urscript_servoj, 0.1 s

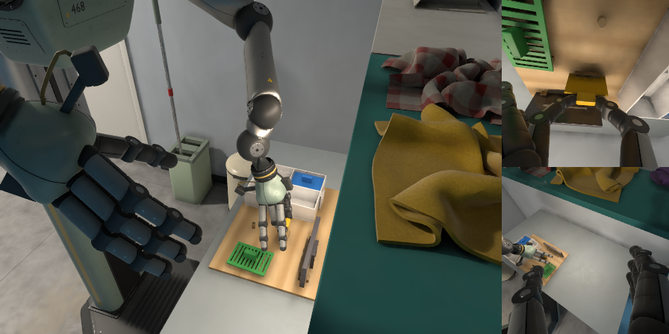R joints -26 69 51 127 -69 2 171, 496 -393 493, 68 36 -64, 52 -85 8, 126, tips 0 -75 145, 23 74 147, 0 74 147, -23 74 147. L joints 62 10 -103 76 -50 -41 54, 552 -4 80, 39 -2 -92, 3 100 -1, 27, tips 0 24 145, 23 -102 129, 0 -21 147, -23 -98 133. Torso joints 939. Base. Camera 658 -608 726, -25 75 -61, 95 31 0
servoj([-0.4577, 1.2064, 0.8970, 2.2250, -1.2114, 0.0317, 2.9819]) # right
rq_move(0) # right
set_thumb([0.000, -0.075, 0.145]) # right
set_index([0.023, 0.074, 0.147]) # right
set_middle([0.000, 0.074, 0.147]) # right
set_ring([-0.023, 0.074, 0.147]) # right
servoj([1.0896, 0.1831, -1.8001, 1.3203, -0.8795, -0.7123, 0.9451]) # left
rq_move(200) # left
set_thumb([0.000, 0.024, 0.145]) # left
set_index([0.023, -0.102, 0.129]) # left
set_middle([0.000, -0.021, 0.147]) # left
set_ring([-0.023, -0.098, 0.133]) # left
set_torso([0.939])
set_base([0.000, 0.000, 0.0000])

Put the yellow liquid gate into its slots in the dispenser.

rq_move(233) # left
set_thumb([0.000, 0.016, 0.142]) # left
set_index([0.023, -0.098, 0.133]) # left
set_middle([0.000, -0.007, 0.141]) # left
set_ring([-0.023, -0.100, 0.131]) # left
